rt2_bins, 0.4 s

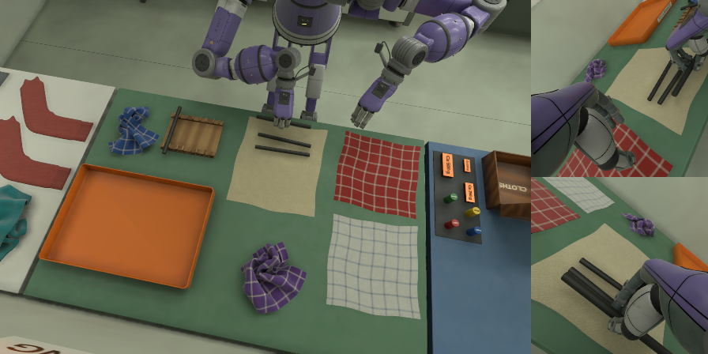R 402 -5 58, 0 0 -100, 100 5 0, 8, tips 15 31 124, 21 55 125, 4 54 125, -12 53 121. L 392 234 163, 0 1 -100, -86 50 0, 45, tips 15 -17 124, 21 -77 126, 4 -77 125, -12 -78 122. Base. Camera 992 16 971, -37 -5 -93, -18 98 2

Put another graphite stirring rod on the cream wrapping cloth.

0 127 136 107 127 128 119 255 128 128 128 128 128 128 128 128 128 128 128 128 128 128 128 128 128 128 136 128 128 128 128 128 128 128 128 128 128 128 128 128 128 128
